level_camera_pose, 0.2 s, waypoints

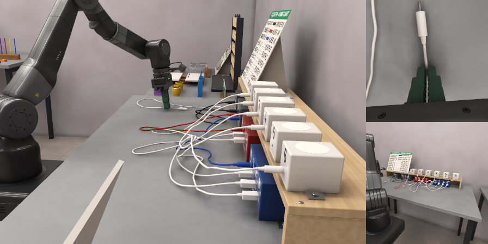R -60 345 1391, 15 99 -3, -21 0 -98, 3. Base. Camera 362, 0 28 96, 100 -1 0
R485586598515599497479500402003 B500500500

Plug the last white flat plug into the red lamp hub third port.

R485586598515599497479500402018
